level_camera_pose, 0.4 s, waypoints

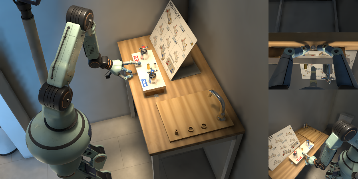R -133 1302 1281, 76 63 15, 14 -38 91, 65, tips 0 -19 146, 18 10 146, -70 41 147. Base. Camera 1323, -7 75 66, 100 9 0
R467825570576563515514462591065t500500500i500500500m500500500 B500500500

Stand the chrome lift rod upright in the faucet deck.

R467825570576562516512461591060t500503500i496498500m499500500 B501500500
